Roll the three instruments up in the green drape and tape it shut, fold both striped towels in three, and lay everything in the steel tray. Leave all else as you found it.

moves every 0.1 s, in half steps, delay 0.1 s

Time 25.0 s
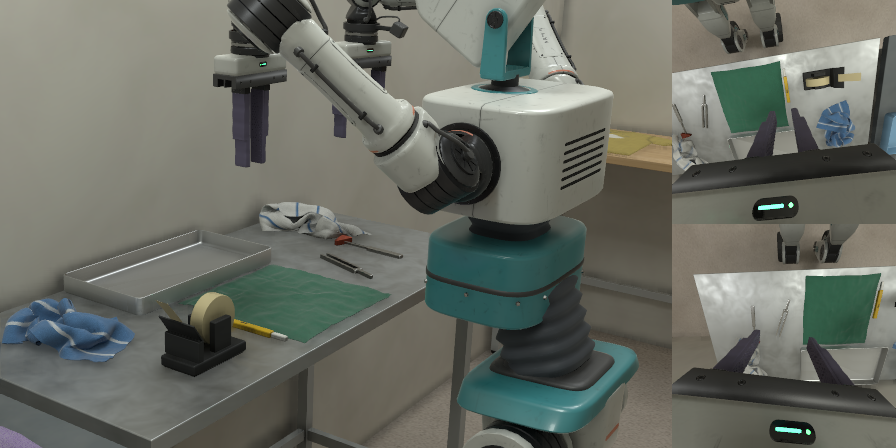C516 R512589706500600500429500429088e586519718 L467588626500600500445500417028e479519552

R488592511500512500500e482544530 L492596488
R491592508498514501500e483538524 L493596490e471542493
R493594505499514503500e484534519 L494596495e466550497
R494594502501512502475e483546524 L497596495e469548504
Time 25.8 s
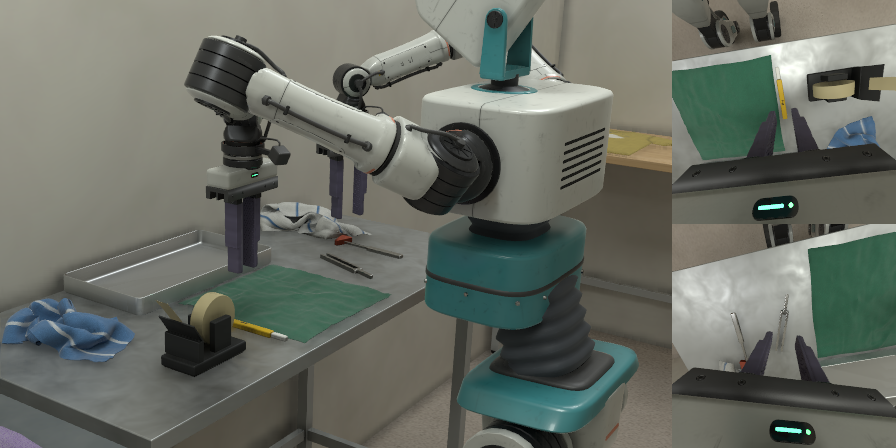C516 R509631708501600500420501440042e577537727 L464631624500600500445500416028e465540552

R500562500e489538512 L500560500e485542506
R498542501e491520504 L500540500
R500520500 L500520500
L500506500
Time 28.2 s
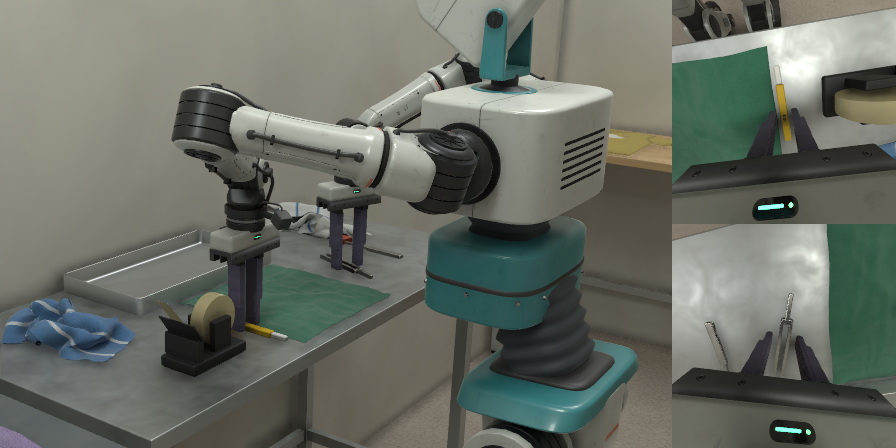C516 R510655709500600500420500440042e573554732 L466655624500600500445500416028e460556556

hold
R500498500500500500493 L500500500500500500493
hold
R500500500500500500493 L500500500500500500494
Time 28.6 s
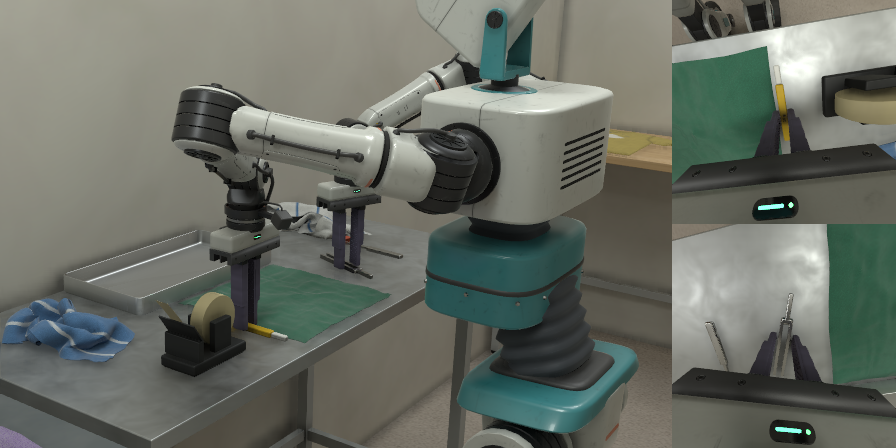C516 R510655709500600500420500440029e573554732 L466655624500600500445500416015e460556556

hold
R500500500500500500493
hold
hold
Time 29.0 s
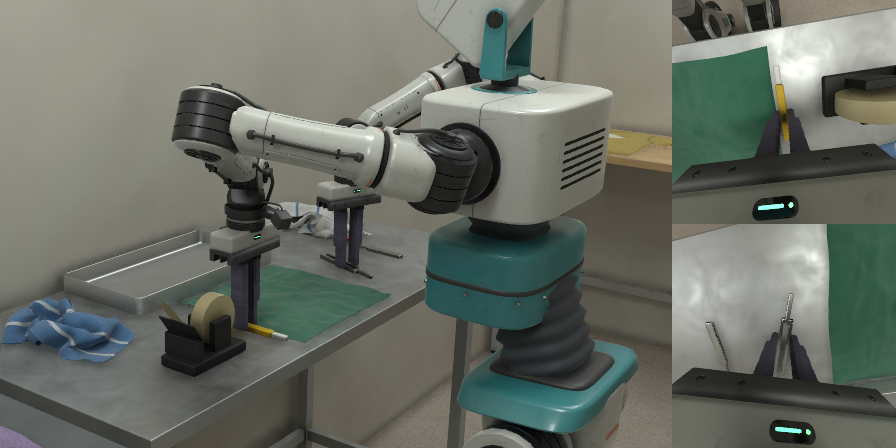C516 R510655709500600500420500440022e573554732 L466655624500600500445500416014e460556556

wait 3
L498486501500496500500
L499470503500492500500
L501458509500484500500
L500456514500478500500
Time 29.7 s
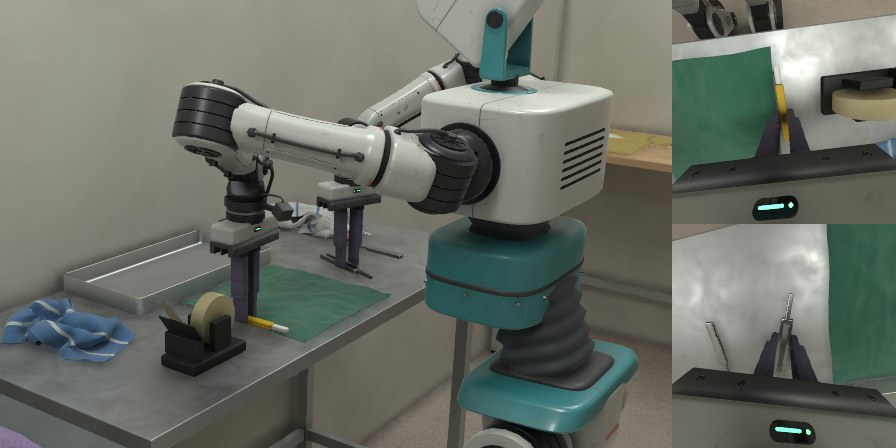C516 R510655709500600500420500440022e573554732 L466650625500600500449500414014e460554555

L498468521500472500500
L499482527500466500500
L499490534500466500500
L499492537500466500500
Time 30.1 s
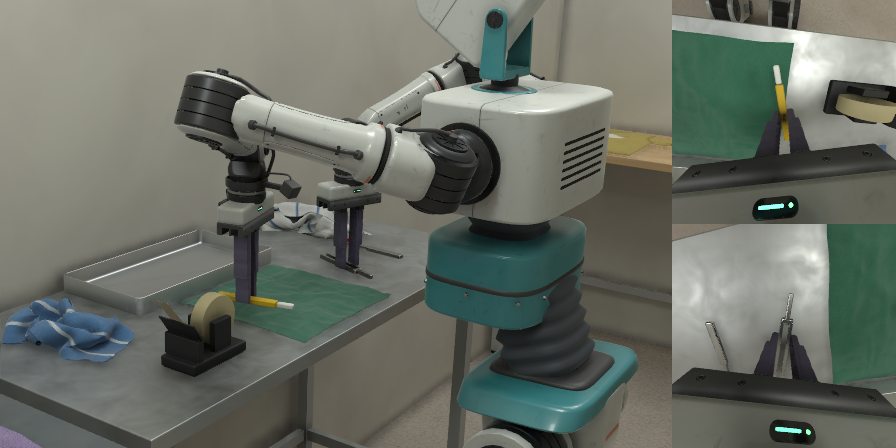C516 R510655709500600500420500440022e573554732 L465644630500600500471500404014e461551558

L501494540500466500500
L502494542500466500500
L503496544500466500500e506490547
L503498544501466502500
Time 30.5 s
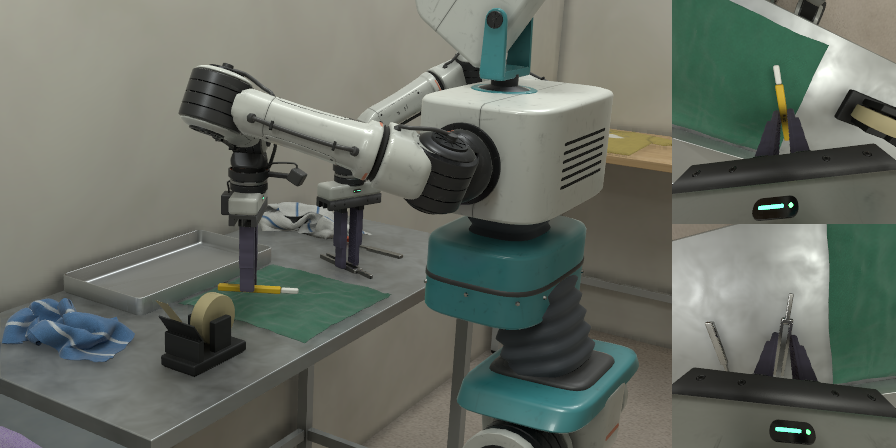C516 R510655709500600500420500440022e573554732 L466642639500600500497500400014e461550567

L503498544503466501500
L503498544502466499500
L504500541500466500500
L507500539500466500500
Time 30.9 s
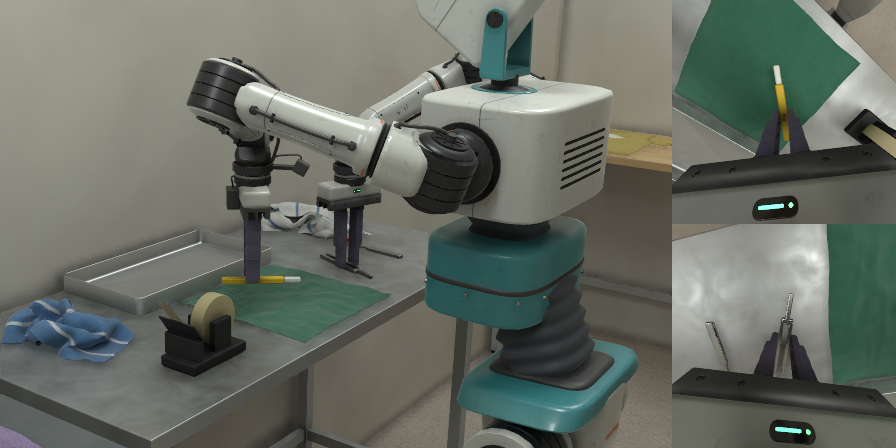C516 R510655709500600500420500440022e573554732 L466642649500600500523500403014e462549577

L507502539501466502500
L508504540501466502500
L509506542502466499500
L508508540502466499500
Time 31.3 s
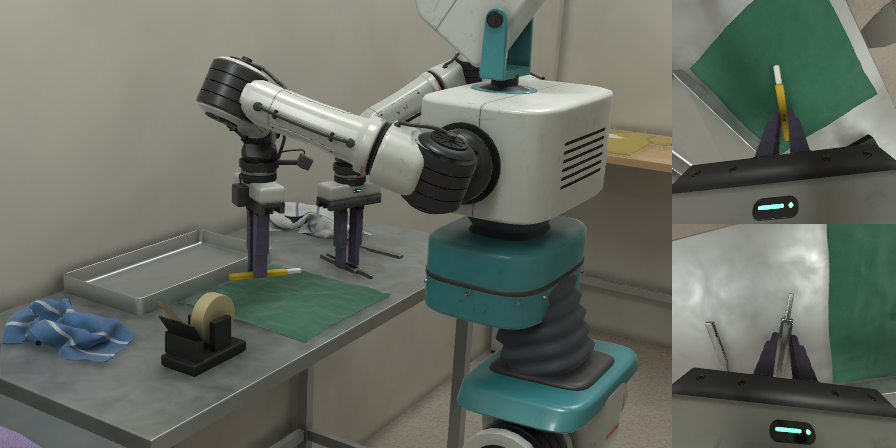C516 R510655709500600500420500440022e573554732 L468643658500600500548500412014e464550586

L509510538500466500500
L508510536500466500500
L506512530501466502500e514504534
L504514524501468502500e514500527
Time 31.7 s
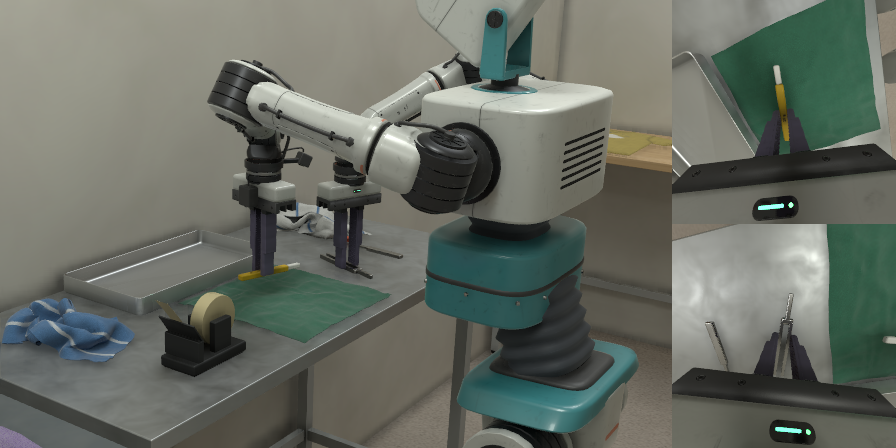C516 R510655709500600500420500440022e573554732 L470645666500600500570500429014e467552595

L504518517500474500500
L503522512502480499500
L500526507503488501500
L499524503500494500500
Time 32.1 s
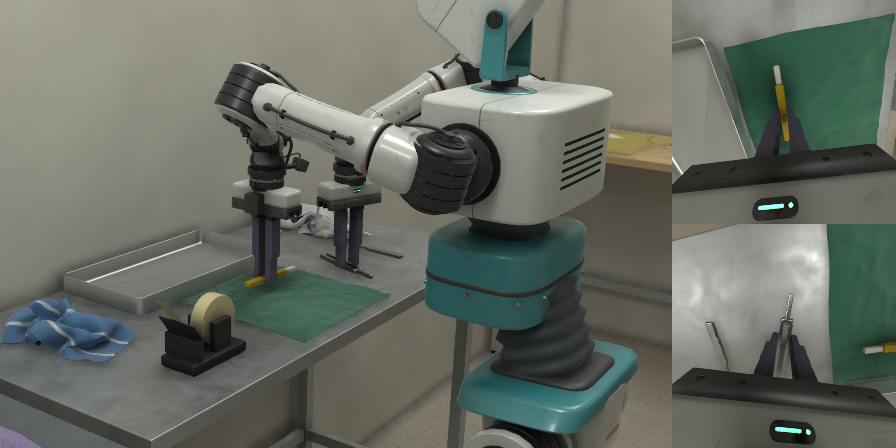C516 R510655709500600500420500440022e573554732 L471649670500600500582500443014e469553600

L501520502
L501516502
hold
hold
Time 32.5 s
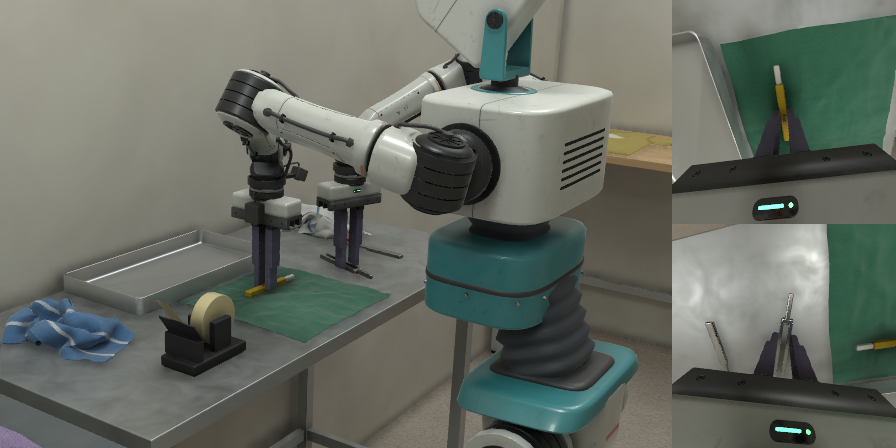C516 R510655709500600500420500440022e573554732 L471654670500600500583500444014e469556601

hold
L500500500500498500512
hold
hold
hold
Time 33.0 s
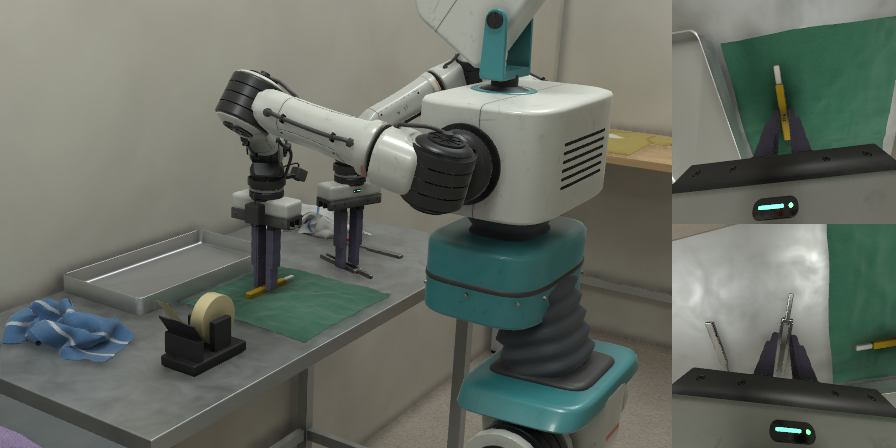C516 R510655709500600500420500440022e573554732 L471654670500600500583500445026e469556601

hold
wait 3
R500492500 L499488498
R499480498500502500500 L499474498
R499466498500504500500 L499460498
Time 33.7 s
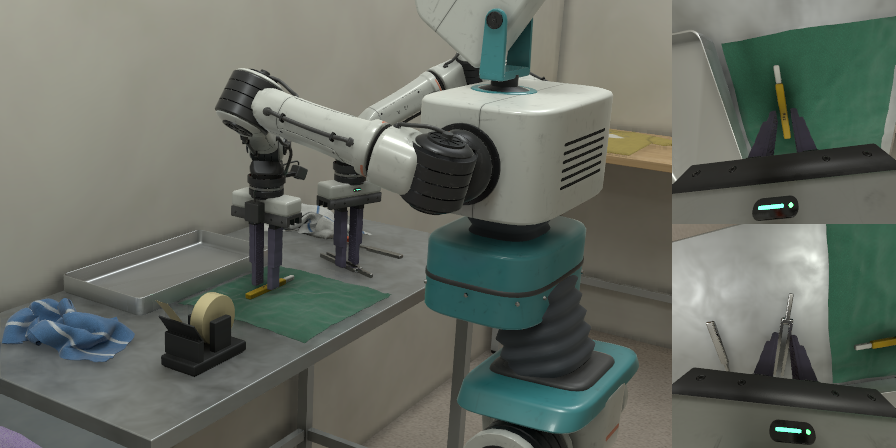C516 R510654709500600500420500440022e573554732 L471652670500600500583500445026e469556601

R498462497500508500500 L497452495
R495466493500518500500 L490454490502500499500
R492476488500526500500 L485462481505500497500
R485482479500530500500 L472468466508500494500
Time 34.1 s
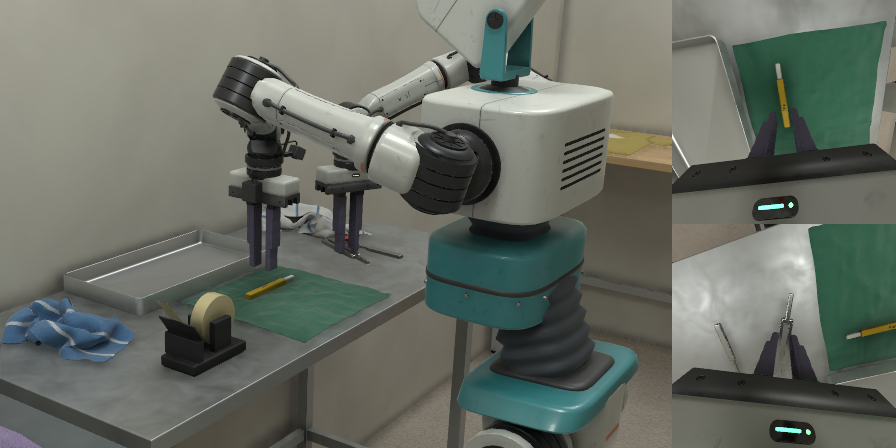C516 R509646708500600500414500449022e574551732 L469642668501600502583500445026e469551597

R479484469500532500500 L459472455508500494500
R474486462500534500500 L450476445508500494500
R470490460500534500500e461484476 L445480438508500494500e481494419
R467492455500534500500e459486472 L443482435507500493500e485498421
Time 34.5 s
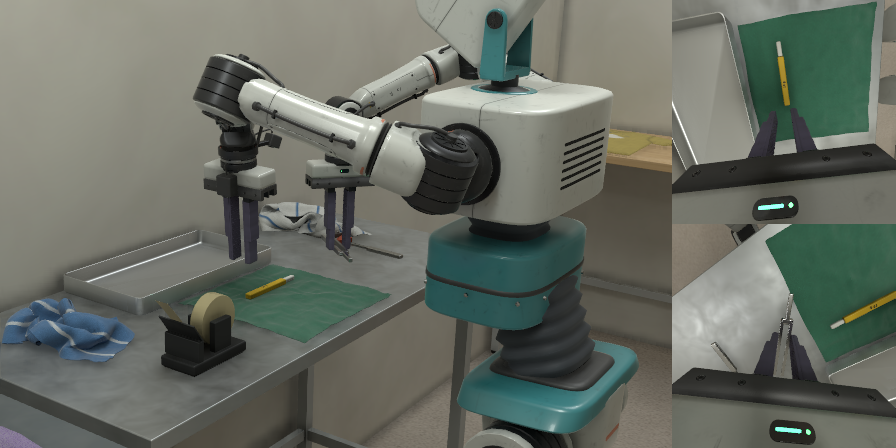C516 R504643701500600500404500472022e569548728 L460636657505600508583501445026e464549582

R467494452498534501500e461490471 L443486435507500493500
R468498454498532501500 L447490440508500494500
R467498455501532502500 L453492445507500495500
R465502449500534500500 L453496445507500495500
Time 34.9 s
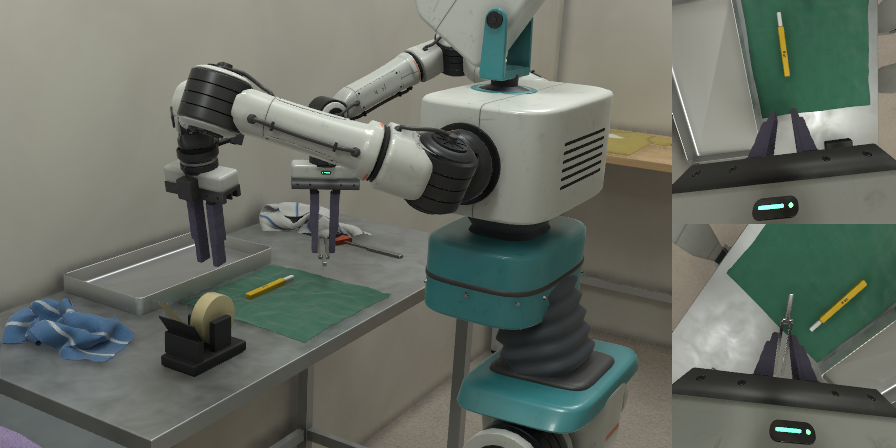C516 R496642690500600500400500498022e560546722 L448633644510598515583500445026e461550564

R462506444500534500500 L450498445507500495500
R456508440500534500500 L450496445505500497500
R456510440499534503500 L453496445505500497500
R459512443499534503500 L458498449507500495500e504510463
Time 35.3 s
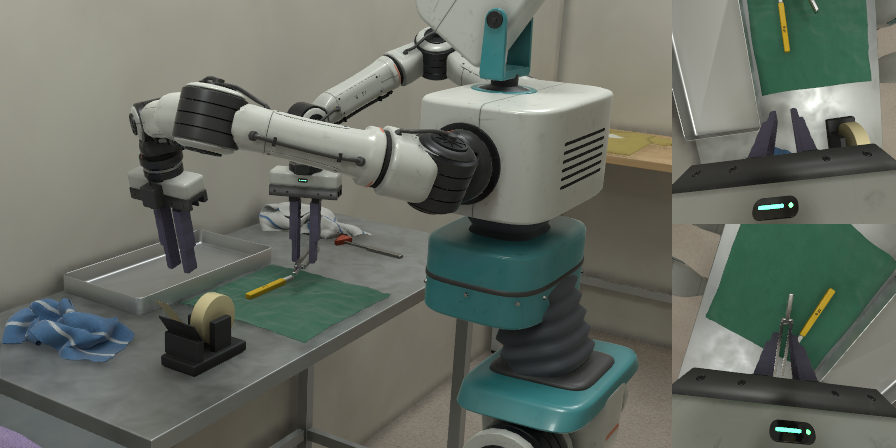C516 R487643678501600500403501524022e549547712 L437632631513597520583500445026e461554552

R464514447498534501500 L462498456507500495500e504508471
R472514459500534500500 L471498469505500497500
R478516471501530502500 L482498481505500497500
R487522485499520503500 L490498490503500498500
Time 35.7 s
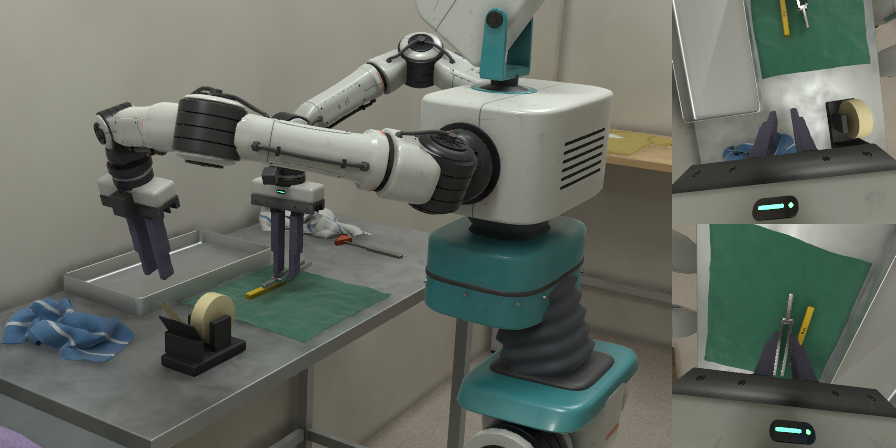C516 R480647667500600500413500549022e541549703 L430632623516596525583500444026e461556546

R494524492498510501500
R498524497
R499522498
R499518498500500500500
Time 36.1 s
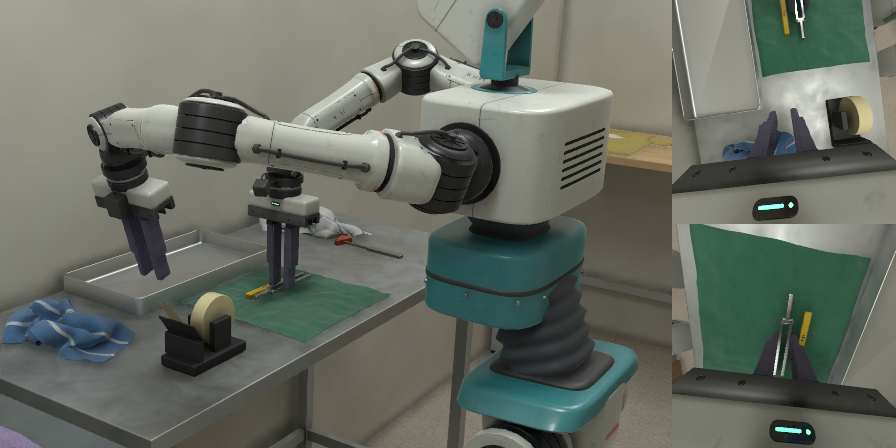C516 R479651665500600500416500555022e538552700 L429631622517595526583500445026e461557544

R500512500
hold
hold
R500500500502502499500
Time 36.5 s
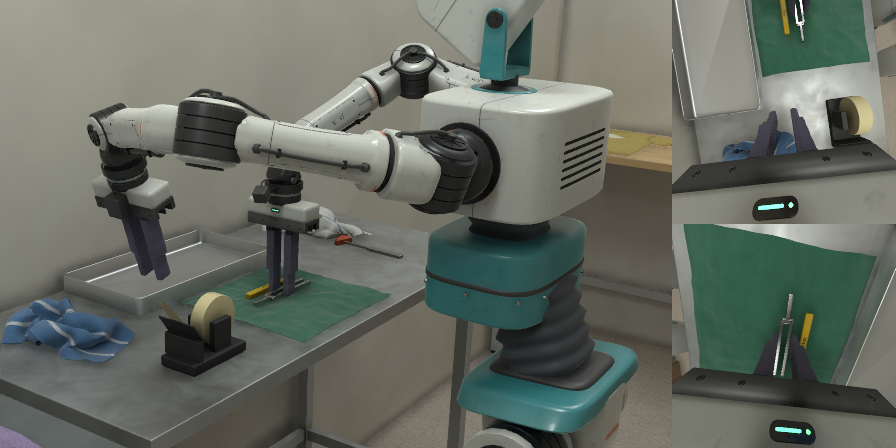C516 R479654665500600500416500555022e537554700 L429631622517595526583500445026e461557545

hold
R500500500500500500500
R500500500500500500510
R500500500500500500508
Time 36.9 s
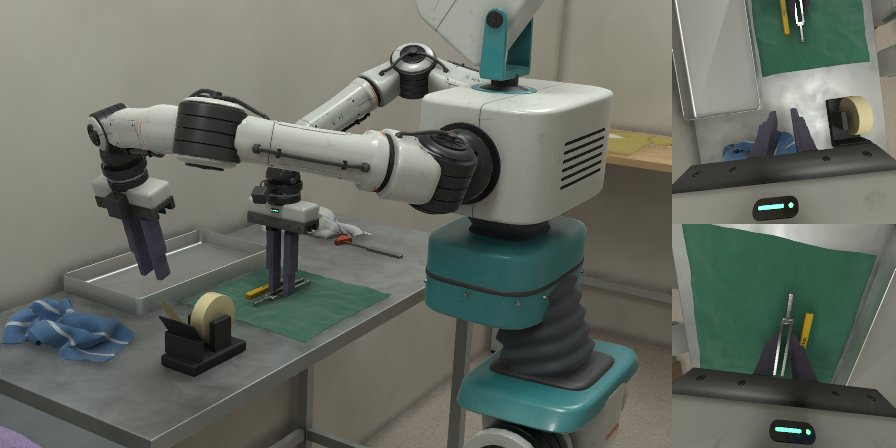C516 R479654665500600500417500556022e537554699 L429631622517595526583500445026e461557545

R500500500
hold
hold
hold
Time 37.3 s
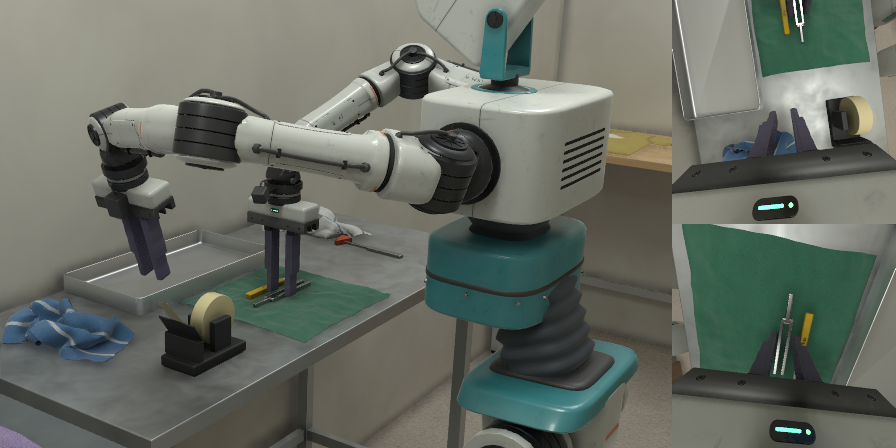C516 R479654665500600500417500556030e537554699 L429631622517595526583500445026e461557545

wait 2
R500486500e503486498
R501470502500502500500e507476500
R503456505500506500500 L500500500
R507452510500512500500
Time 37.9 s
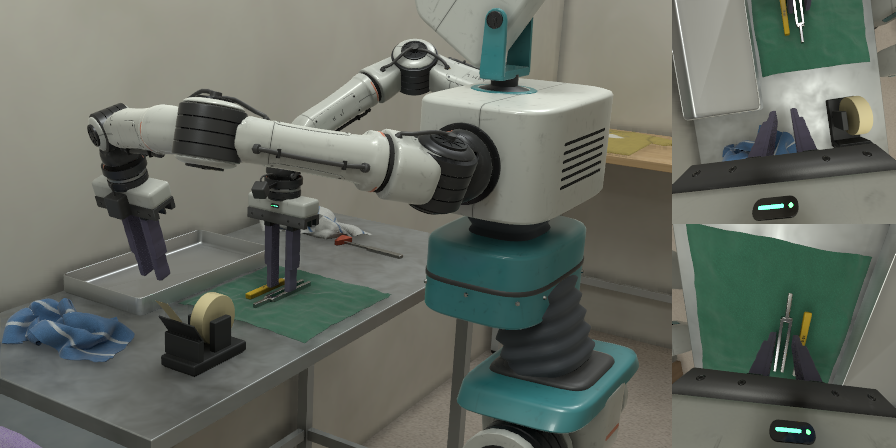C516 R479651665500600500417500556030e538552699 L429632622517595526583500445026e461557545

R511460519500522500500
R513472530500530500500
R519480542500534500500
R523482552499534498500
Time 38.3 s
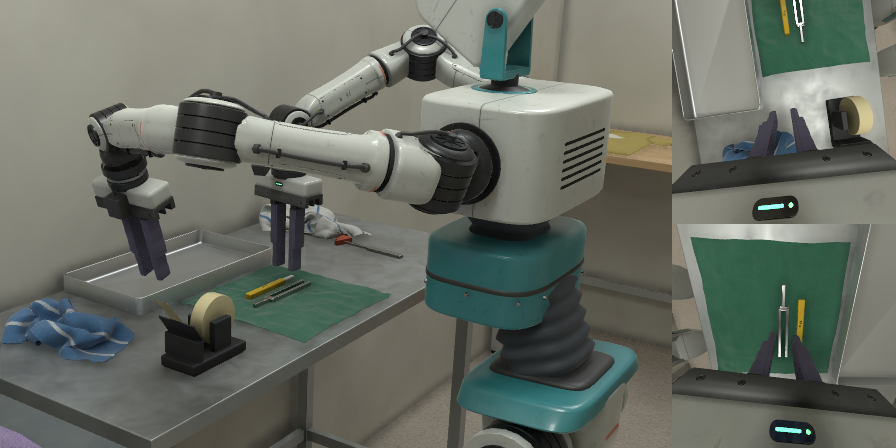C516 R481642670500600500427500568030e542545703 L429632622517595526583500445026e461557545

R526486560499534498500
R528488566500534500500
R530488572500534500500e539480532
R529490575502534499500e541484532
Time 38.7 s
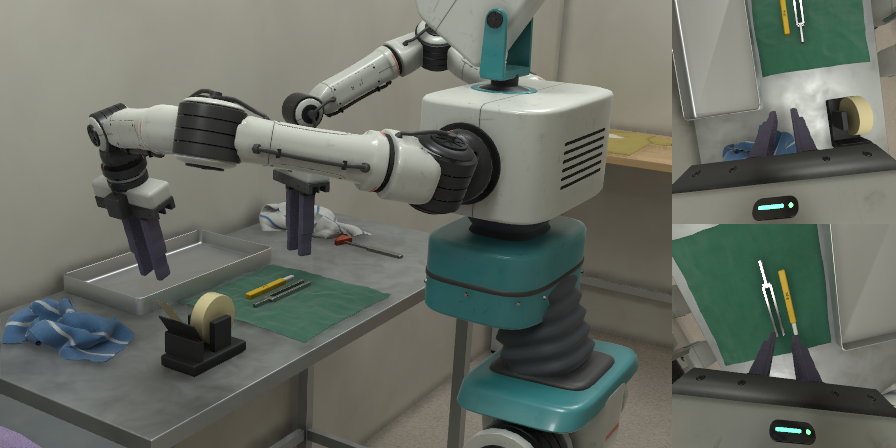C516 R486639681500600500445500584030e550541711 L429632622517595526583500445026e461557545

R530494572500534500500e543502541
R530496569500534500500e545512544
R529498567502534499500e541520542
R527498564502534499500e539518536
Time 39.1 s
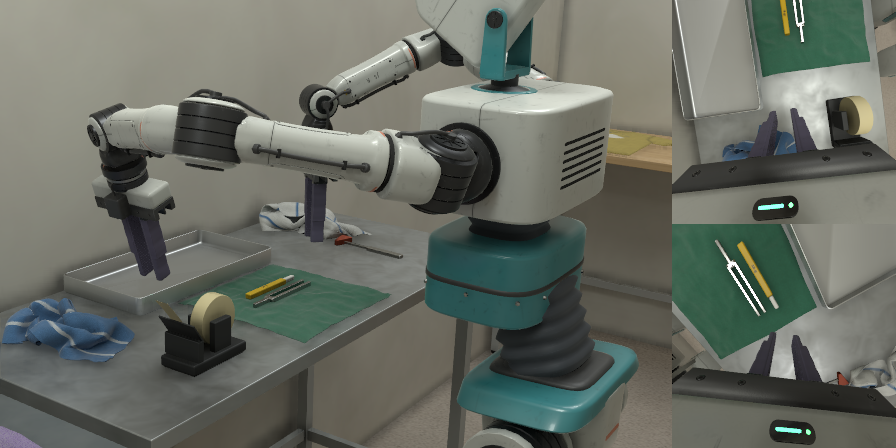C516 R494637699499600500472500596030e560541719 L429632622517595526583500445026e461557545

R528500566500534500500e539508529
R529502567500534500500e539512529
R530502572500534500500e540520531
R530504576500534500500e541520528
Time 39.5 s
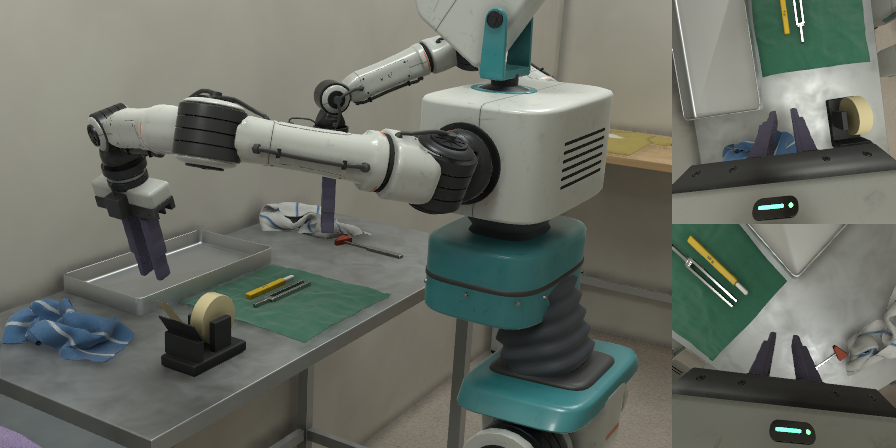C516 R500637713499600500499500600030e569544727 L429631622517595526583500445026e461557545

R529504575502534499500e539524524
R531506571502532499500e536522521
R528506566500532500500e531518517
R525506561500534500500e525510512
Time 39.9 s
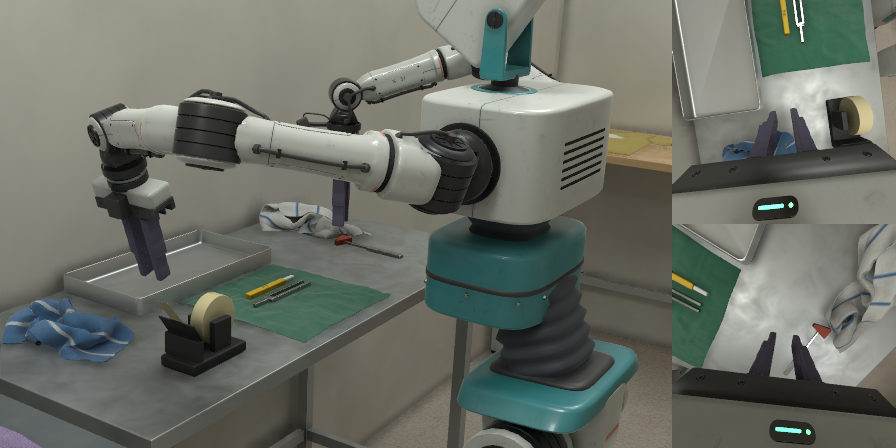C516 R507638730500600500525500597030e579549733 L429632622517595526583500445026e461557545

R521508551500534500500
R519510542502534499500e518516509
R516514530502530499500e514522510
R511520519500524500500
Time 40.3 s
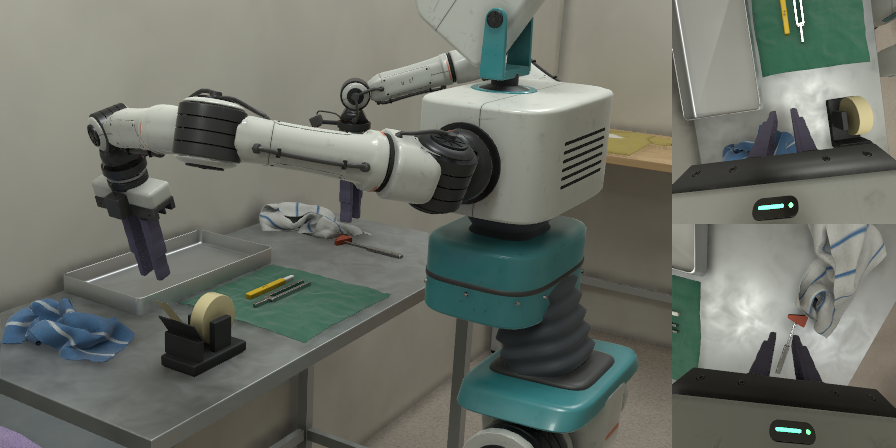C516 R512640742500600500549500587030e584552735 L429632622517595526583500445026e461557545

R505526511500516500500
R502532506500508500500
R499528503
R501520502
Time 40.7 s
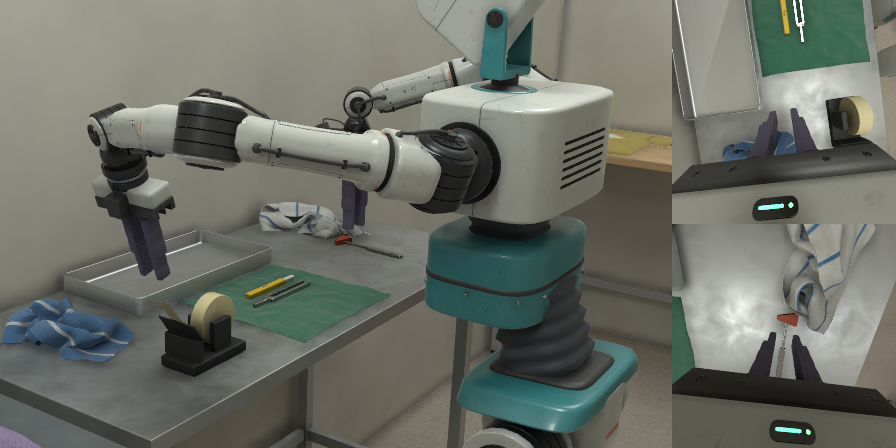C516 R513645745500600500560500580030e584556736 L429632622517595526583500445026e461557545

R500508500
R500502500500502500500
hold
hold
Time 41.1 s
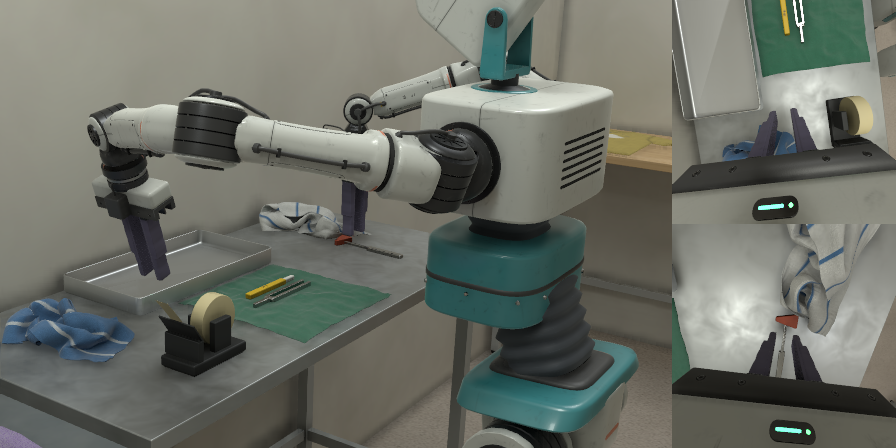C516 R513648745500600500561500579030e584557737 L429632622517595526583500445026e461557545

R502514499
R502528499
R502534499
R500528500
